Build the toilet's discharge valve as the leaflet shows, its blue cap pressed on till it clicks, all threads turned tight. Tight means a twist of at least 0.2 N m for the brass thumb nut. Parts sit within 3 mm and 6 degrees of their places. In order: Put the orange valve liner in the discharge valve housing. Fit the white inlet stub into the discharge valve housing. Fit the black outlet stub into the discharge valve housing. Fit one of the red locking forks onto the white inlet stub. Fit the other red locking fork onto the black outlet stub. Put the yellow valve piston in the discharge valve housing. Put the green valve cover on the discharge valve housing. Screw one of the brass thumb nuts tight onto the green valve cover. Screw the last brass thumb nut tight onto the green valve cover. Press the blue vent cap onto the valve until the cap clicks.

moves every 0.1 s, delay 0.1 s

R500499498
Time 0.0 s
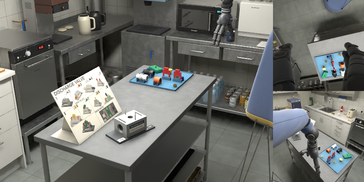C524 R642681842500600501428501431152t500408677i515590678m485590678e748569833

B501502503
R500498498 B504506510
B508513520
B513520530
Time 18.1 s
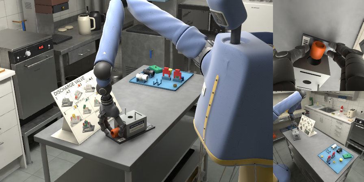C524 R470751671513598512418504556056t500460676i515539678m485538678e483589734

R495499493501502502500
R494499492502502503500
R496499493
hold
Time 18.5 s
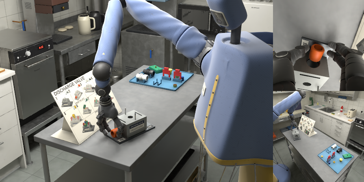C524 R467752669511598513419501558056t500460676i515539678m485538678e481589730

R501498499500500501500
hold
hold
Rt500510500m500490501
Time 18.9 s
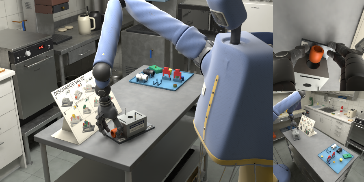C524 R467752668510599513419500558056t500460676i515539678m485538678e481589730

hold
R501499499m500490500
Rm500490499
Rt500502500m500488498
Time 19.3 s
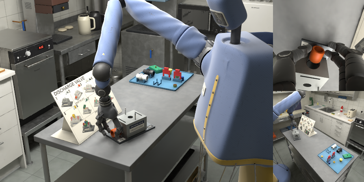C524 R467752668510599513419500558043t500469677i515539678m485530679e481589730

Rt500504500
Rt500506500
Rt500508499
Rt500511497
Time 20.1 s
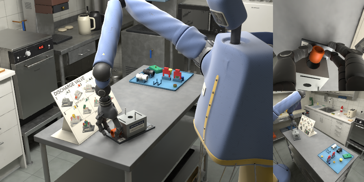C524 R467752668510599513419501558041t500471677i515539678m485529680e481589730

R502490498497498501500
R503489498497497501500
R503490498497497501500
R502493498
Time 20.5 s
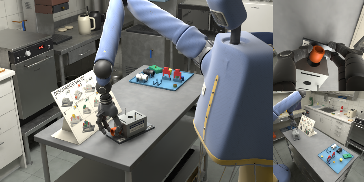C524 R467749668509599510417502555041t500471676i515539678m485530680e485587735

hold
hold
hold
R502500500502500497500e494508498
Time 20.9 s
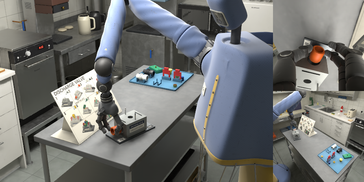C524 R467748668508599509416502555041t500471676i515539678m485530680e485587735

R503500500505499494500e488512493
R504500500505499495500e489512494
R505500501503499496500e494511500
R509499505e500508506
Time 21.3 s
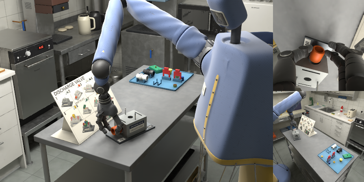C524 R468748668515598514416505554041t500471676i515539678m485530680e482591733

R511499508e504504510
R512499509e506503511
R511498508e506503511
R507498505
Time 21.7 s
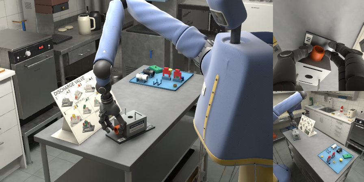C524 R472748671516598514416506554041t500471676i515539678m485530680e483591736

R503499501501500500500
hold
hold
Rt500499500m500491498
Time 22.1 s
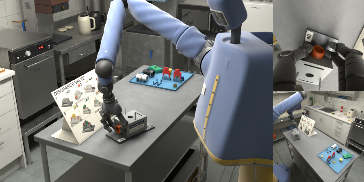C524 R474748672516598515416506554041t500471676i515539678m485530680e484591737

Rm500497499
Ri500501500m500501500
Rt500500499i500503500m500503500
Rt500498500i500504500m500504500
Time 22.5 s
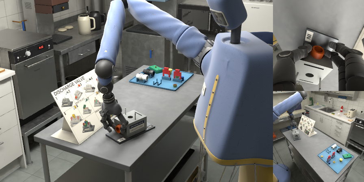C524 R474748673516598515416506554043t500469677i515539678m485530680e484591737

Rt500497500m500504500
Ri500501500
Rt500496500i500497500m500504499
Rt500497500i500494500m500502499
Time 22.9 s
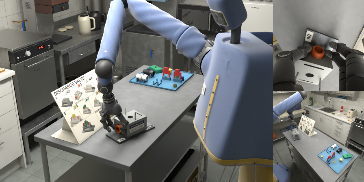C524 R474748673516598515416506554049t500466677i515542678m485534680e484591737

Ri500494500
hold
Rt500499500
hold
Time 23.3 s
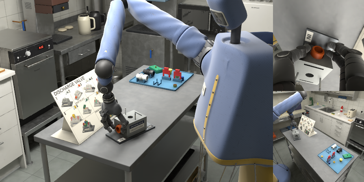C524 R474748673516598515416506554049t500464676i515536678m485536679e484591737

R501497499t500497500i500501500m500502500
R498488497m500501499
R496476495t500497500
R496465497500503501500t500499500
R500459504500506501500e524482519
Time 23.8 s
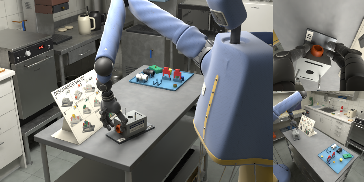C524 R472742672516598515416506554053t500461676i515537678m485537678e488585738

R509467523500508501500t500501500
R517480541500510500500
R521491550501510500500
R522496551501510501500e544516552
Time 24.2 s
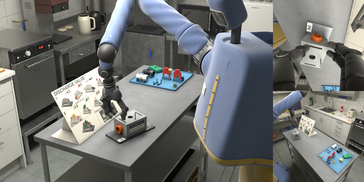C524 R477730684516598512424505565052t500462676i515537678m485537678e505583756

R522498550501509501500e546522552
R523499550502509501500e548525551
R523499549502509501500
R522500547502508500500
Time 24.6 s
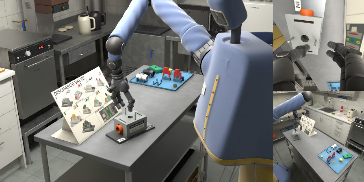C524 R485730703516598510432503574052t500462676i515537678m485537678e522591773

R519500543502507500500
R516500537502506500500
R515499533502506500500e539543530
R513499527502505500500e533532522
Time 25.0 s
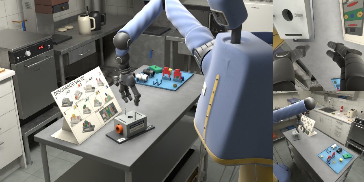C524 R494730723517598509442503581052t500462676i515537678m485537678e548610793

R511500522502503500500e525512512
R509499519502503500500e521498506
R509498518502503500500e520495504
R509499518501503500500e520491502
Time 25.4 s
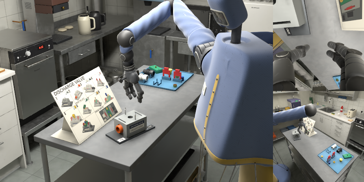C524 R499730733517598509447502585052t500462676i515537678m485537678e559612796

R509499521501503500500e521479499
R510499528501505500500e524462493
R511499532501506501500e526455489
R510498539501507501500e529463491
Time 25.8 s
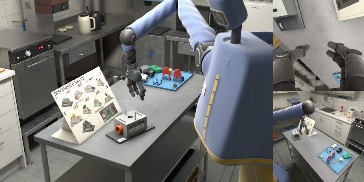C524 R503731744518598509452501588052t500462676i515537678m485537678e568598793

R509498547501508501500e531474494
R505499553501508501500
R502499554501509501500
R498499553501509501500
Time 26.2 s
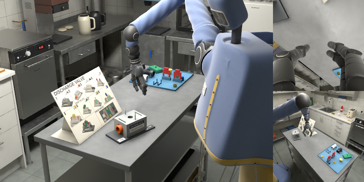C524 R507730762517598508461500592052t500462676i515537678m485537678e577590791

R495499554502509501500
R493499551502508501500e499491496
R493499549502507501500e486478487
R493498548502507501500e477471482
